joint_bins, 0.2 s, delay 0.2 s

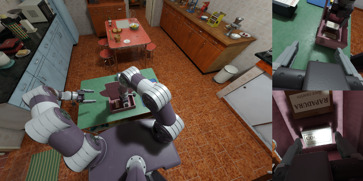R joints -25 43 41 77 0 18 -64, 416 -22 38, 1 0 -100, 100 -2 1, 85. L joints 30 44 41 61 -128 -73 34, 477 236 170, 10 -81 -57, -99 -13 1, 94. Torso joints 839. Base. Camera 12 -16 851, 52 -14 -84, -26 -96 0

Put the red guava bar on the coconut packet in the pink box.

143 107 130 146 130 130 118 201 128 128 128 128 128 128 128 255 128 128 128 128
